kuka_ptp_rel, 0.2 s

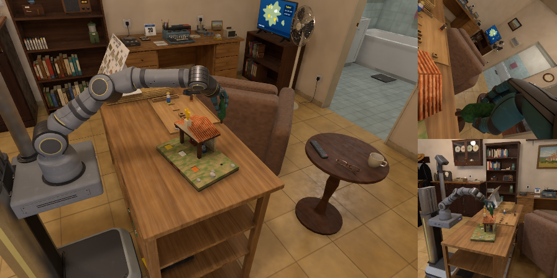R joints 0 48 -46 47 -105 -68 101, 666 -116 280, 28 -7 -96, 79 58 19, 25, tips 13 18 105, 18 57 105, 3 56 106. Torso joints 508. Base. Camera 208 -872 752, 39 72 -58, 89 -45 4

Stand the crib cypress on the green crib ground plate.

PTP_REL {A1 2.62, A2 0.65, A3 2.30, A4 3.87, A5 3.32, A6 0.50, A7 -6.84}
GRIP(10.4)
SET_base({forward 0.0, left 0.3, turn_left 0.00})
